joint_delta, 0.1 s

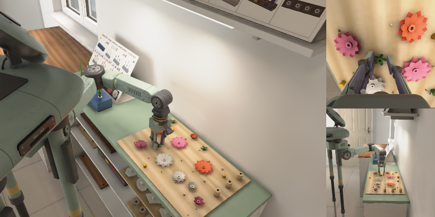R joints -7 96 84 116 82 93 21, 496 -344 30, 0 0 -100, 75 -66 0, 32. Torso joints 613. Base. Camera -362 -563 878, 78 19 -59, 29 -95 7

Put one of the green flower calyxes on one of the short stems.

R500507490498490506501495 B500500500
